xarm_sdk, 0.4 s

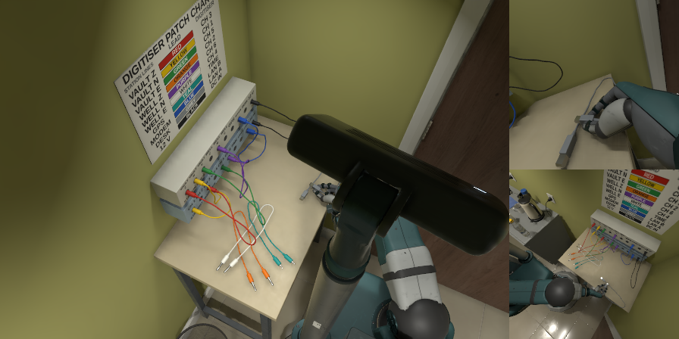R 453 358 861, 19 89 -41, 98 -21 0, 2, tips 16 35 124, 16 58 125, 7 45 63. Base. Camera -248 171 2004, 48 31 -82, 49 -87 -4
arm.set_servo_cartesian([453.5, 357.8, 860.7, -179.5, -65.9, 77.3])
arm.set_gripper_position(15)
arm.move_thumb(15.9, 34.7, 124.1)
arm.move_index(16.4, 58.3, 125.3)
arm.move_middle(6.8, 44.5, 63.4)
base.move(0.0, 0.0, 0.0)

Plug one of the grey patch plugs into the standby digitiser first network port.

arm.set_servo_cartesian([451.3, 369.8, 889.7, -179.7, -66.1, 78.7])
arm.set_gripper_position(0)
arm.move_thumb(16.9, 48.1, 120.0)
arm.move_index(18.1, 45.9, 121.2)
arm.move_middle(6.7, 44.5, 63.3)
